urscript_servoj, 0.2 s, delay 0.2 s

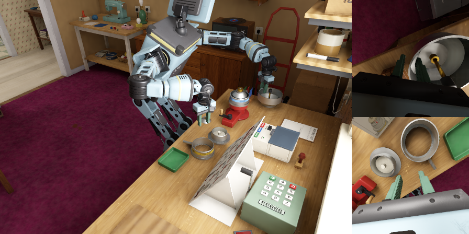R joints 141 74 -116 116 93 -83 74, 432 -391 903, 0 0 -100, -56 -83 0, 40. L joints 116 26 -101 64 94 -78 84, 637 209 829, 0 0 -100, 73 -69 0, 26. Torso joints 384. Base. Camera 790 -1384 1687, -38 72 -58, 90 44 -3
servoj([2.4605, 1.2974, -2.0318, 2.0263, 1.6291, -1.4522, 1.2966]) # right
rq_move(161) # right
servoj([2.0326, 0.4474, -1.7631, 1.1087, 1.6347, -1.3682, 1.4718]) # left
rq_move(195) # left
set_torso([0.384])
set_base([0.000, 0.000, 0.0000])

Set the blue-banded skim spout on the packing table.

servoj([2.4692, 1.0308, -1.9638, 2.0132, 1.7383, -1.4500, 1.0759]) # right
servoj([2.0315, 0.4478, -1.7632, 1.1091, 1.6349, -1.3676, 1.4718]) # left
